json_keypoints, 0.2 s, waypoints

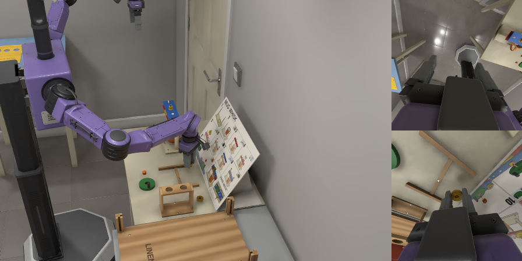R 540 -378 68, 1 0 -100, 79 61 0, 26. L 499 309 433, 0 0 -100, 0 -100 0, 94. Base. Camera 35 -1701 1227, 30 76 -57, 93 -35 3
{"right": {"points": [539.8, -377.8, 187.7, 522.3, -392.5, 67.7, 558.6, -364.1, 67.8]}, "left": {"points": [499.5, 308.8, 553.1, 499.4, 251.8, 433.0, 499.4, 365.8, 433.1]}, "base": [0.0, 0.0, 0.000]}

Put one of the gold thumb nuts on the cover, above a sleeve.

{"right": {"points": [541.2, -364.0, 253.6, 529.7, -373.7, 133.5, 553.8, -353.1, 133.7]}, "left": {"points": [499.3, 309.1, 553.1, 499.3, 252.1, 433.1, 499.2, 366.1, 433.1]}}
